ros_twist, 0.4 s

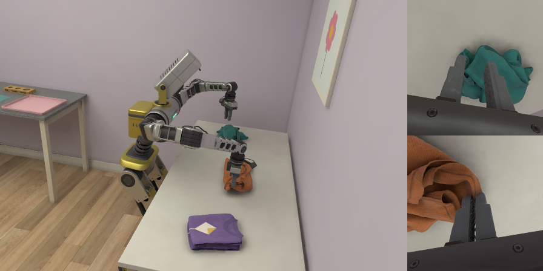R 484 -202 849, 0 -1 -100, 0 -100 1, 4. L 373 377 972, 0 -1 -100, -70 71 -1, 24. Base. Camera 514 -1608 1735, -13 90 -41, 98 18 8

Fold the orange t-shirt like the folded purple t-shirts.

right_twist: {linear: {x: -0.003, y: -0.066, z: -0.100}, angular: {x: 0.00, y: 0.00, z: 0.00}}
right_gripper: {position: 0.001}
left_twist: {linear: {x: 0.000, y: 0.000, z: 0.000}, angular: {x: 0.00, y: 0.00, z: 0.00}}
left_gripper: {position: 0.024}
cmd_vel: {linear: {x: 0.000, y: 0.000}, angular: {z: 0.000}}
